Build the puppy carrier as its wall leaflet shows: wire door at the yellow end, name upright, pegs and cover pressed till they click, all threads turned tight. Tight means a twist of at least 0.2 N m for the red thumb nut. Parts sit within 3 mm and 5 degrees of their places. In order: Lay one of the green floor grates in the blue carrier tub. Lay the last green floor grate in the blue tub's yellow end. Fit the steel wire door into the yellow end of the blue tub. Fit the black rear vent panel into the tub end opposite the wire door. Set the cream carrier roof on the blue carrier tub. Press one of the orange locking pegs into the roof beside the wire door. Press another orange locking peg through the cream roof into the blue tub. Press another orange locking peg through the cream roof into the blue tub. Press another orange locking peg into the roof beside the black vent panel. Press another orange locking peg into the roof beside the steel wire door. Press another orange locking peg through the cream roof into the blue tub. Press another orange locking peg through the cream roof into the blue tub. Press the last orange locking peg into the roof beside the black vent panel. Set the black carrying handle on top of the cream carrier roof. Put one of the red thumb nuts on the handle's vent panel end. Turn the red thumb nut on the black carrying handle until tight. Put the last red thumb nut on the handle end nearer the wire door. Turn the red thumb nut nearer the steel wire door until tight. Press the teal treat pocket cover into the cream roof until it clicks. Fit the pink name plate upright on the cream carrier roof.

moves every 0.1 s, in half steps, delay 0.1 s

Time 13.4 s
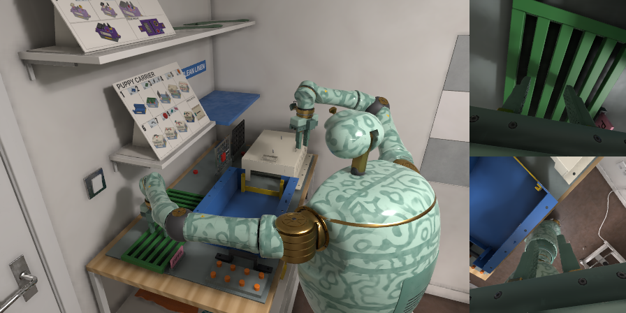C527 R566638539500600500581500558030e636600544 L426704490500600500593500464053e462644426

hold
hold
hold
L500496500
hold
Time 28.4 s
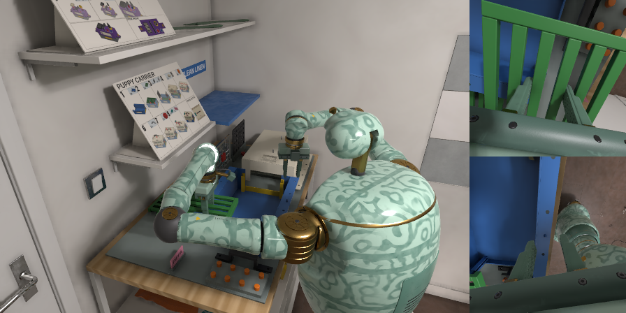C527 R555654519499600499600501510038e624608547 L482672482500600499471499404047e459631417

R545434582502442499500 L605506541501506498500
R539440574502448501500 L599508539501508498500
R529454556502462501500 L590510535
R518472537502476499500 L581510530500506500500
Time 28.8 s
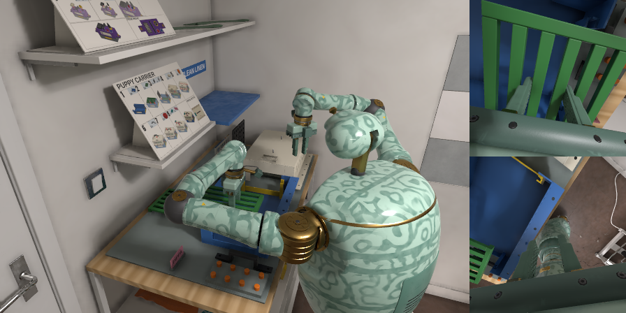C527 R564640536499600499587502549032e636601545 L504674490501600499466499406047e464629434

R510488517501488498500 L562508524
R503496505501496498497 L541506516
R500498500 L522502509502502499500
hold
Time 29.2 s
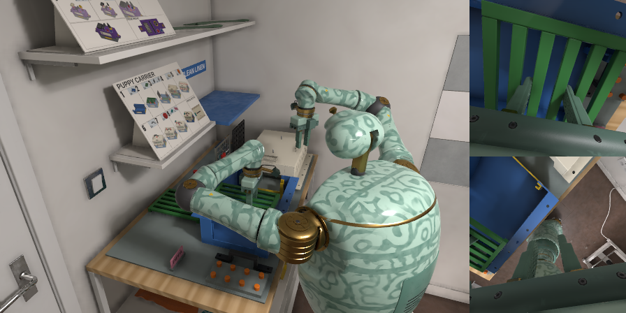C527 R566638540500600499583501556029e636599544 L516676495501600498464499407047e468629442

L501498498
hold
hold
hold
L494512498498498499500
